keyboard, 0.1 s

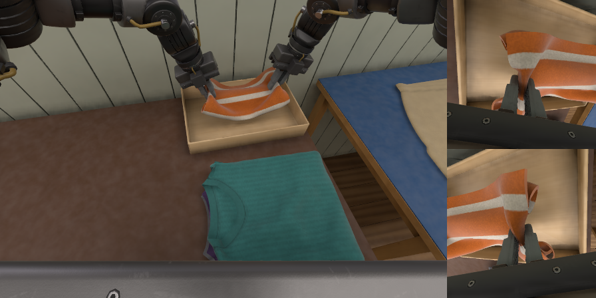R 160 438 539, -33 94 -2, 92 33 19, 11. L -42 438 498, 31 94 10, 93 -33 15, 11. Base. Head 0 56. Camera 564, 0 83 56, 100 0 0

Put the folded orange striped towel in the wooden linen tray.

R> f11 w1 x5 L> d1 f11 x4
